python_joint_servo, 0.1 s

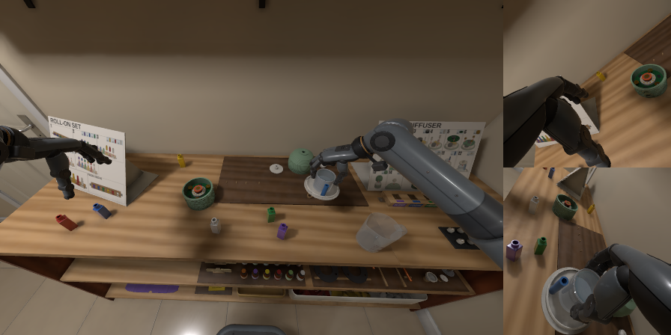R joints 26 64 -16 115 87 -74 -20, 545 -235 181, -1 0 -100, 51 86 -1, 54, tips 18 10 124, 27 81 125, 6 81 125, -14 43 57. L joints -6 57 37 135 67 -99 20, 427 428 291, -1 1 -100, -100 0 1, 96, tips 17 13 122, 29 -106 123, 6 -107 125, -18 -107 121. Torso joints 704. Base. Head 2 43. Camera 133 2 604, 73 2 -68, 3 -100 0
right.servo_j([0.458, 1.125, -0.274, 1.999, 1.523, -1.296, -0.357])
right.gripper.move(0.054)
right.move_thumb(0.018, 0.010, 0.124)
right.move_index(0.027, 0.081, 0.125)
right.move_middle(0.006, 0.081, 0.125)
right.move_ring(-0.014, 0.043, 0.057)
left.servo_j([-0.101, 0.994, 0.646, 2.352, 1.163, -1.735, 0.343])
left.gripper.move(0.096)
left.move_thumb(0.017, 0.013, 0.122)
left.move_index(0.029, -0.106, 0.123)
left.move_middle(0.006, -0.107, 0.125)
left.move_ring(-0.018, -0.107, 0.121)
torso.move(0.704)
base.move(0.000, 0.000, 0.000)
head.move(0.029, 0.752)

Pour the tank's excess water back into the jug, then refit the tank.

right.servo_j([0.376, 1.174, -0.203, 2.033, 1.557, -1.285, -0.371])
right.gripper.move(0.039)
right.move_thumb(0.018, 0.035, 0.120)
right.move_index(0.026, 0.069, 0.123)
right.move_middle(0.006, 0.067, 0.122)
right.move_ring(-0.013, 0.042, 0.057)
left.servo_j([-0.102, 0.993, 0.647, 2.353, 1.162, -1.736, 0.343])
